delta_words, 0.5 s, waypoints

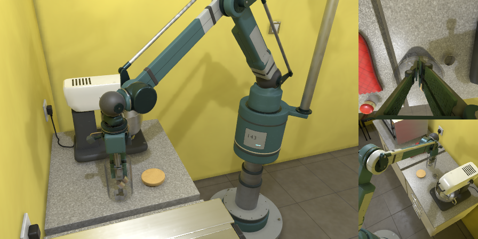R -213 711 850, -1 100 3, -17 -3 99, 0. Camera 1680, 1 48 88, 100 -3 0

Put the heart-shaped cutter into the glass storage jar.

R right 1 down 25 near 2 tipaway 0 close 1
